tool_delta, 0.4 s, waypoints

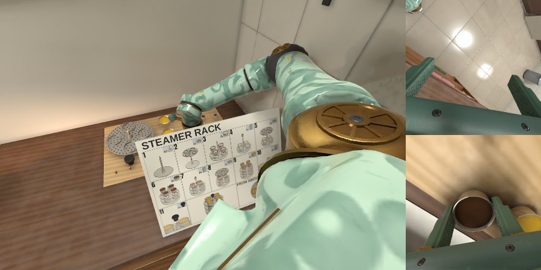R -35 573 475, 1 100 0, 30 -1 96, 54. L -373 282 -64, -13 86 -50, -56 -48 -68, 110. Base. Head -53 46. Camera 609, 0 72 70, 100 0 0

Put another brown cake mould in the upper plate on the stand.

R531480465500500512494 L501500500501499499500 B500500500
